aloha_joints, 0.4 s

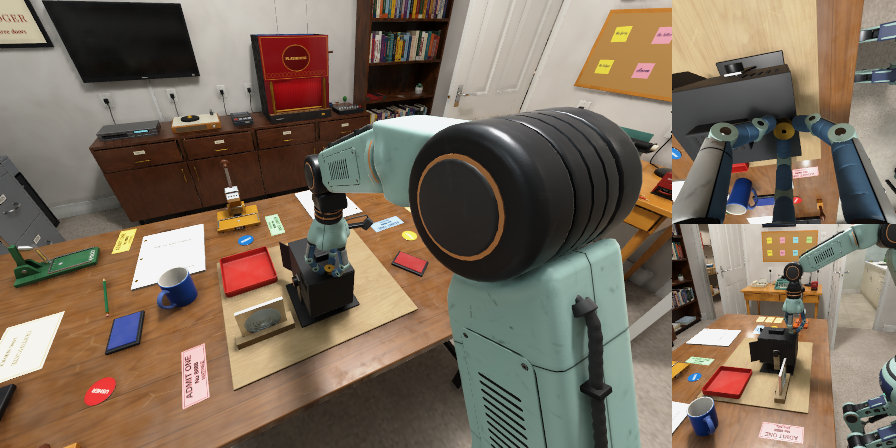R joints 1 13 94 1 62 -141, 472 -10 958, 0 1 -100, -76 65 1, 22, tips 0 -19 146, 17 10 146, -17 9 147. Torso joints 167. Base. Camera 58 172 1431, 72 -35 -60, -43 -90 0
[0.024, 0.230, 1.636, 0.011, 1.086, -2.459, 0.16, 0.000, -0.019, 0.146, 0.017, 0.010, 0.146, -0.017, 0.009, 0.147, 0.167, 0.000, 0.000, 0.000]

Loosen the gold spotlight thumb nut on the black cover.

[0.026, 0.226, 1.639, 0.013, 1.083, -1.676, 0.20, 0.000, -0.021, 0.146, 0.019, 0.010, 0.146, -0.020, 0.012, 0.147, 0.167, 0.000, 0.000, 0.000]
